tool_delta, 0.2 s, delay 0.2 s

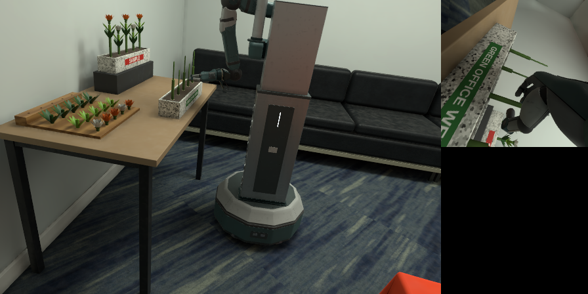R -116 385 1617, -87 30 39, -46 -22 -86, 20, tips 17 23 106, 17 71 108, 6 44 74. Base. Camera 1281, 5 43 90, 99 -11 0

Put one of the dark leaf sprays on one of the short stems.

R501497497500500500501t500500500i500500500m500500500 B500500500
